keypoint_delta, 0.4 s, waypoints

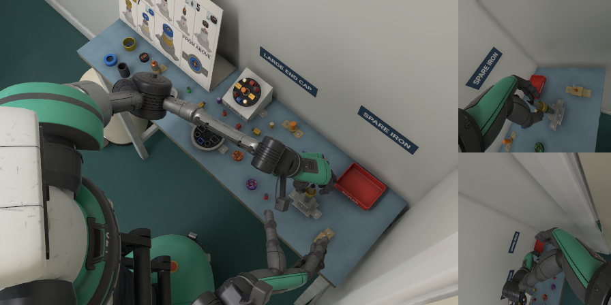R 95 788 203, 24 22 95, 84 44 -32, 96, tips 15 -12 123, 21 106 124, 4 106 125, -13 107 122, -28 104 102. L 170 1034 369, 6 100 1, -100 6 -6, 30, tips 15 -24 124, 24 -69 125, 6 -70 125, -10 -41 62, -21 -39 56. Base. Camera 1166, -3 91 41, 100 3 0

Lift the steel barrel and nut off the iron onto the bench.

R500500500 L500500500505499502493500500t500496500i500504500m500504500r500500504l501500504 B500500500
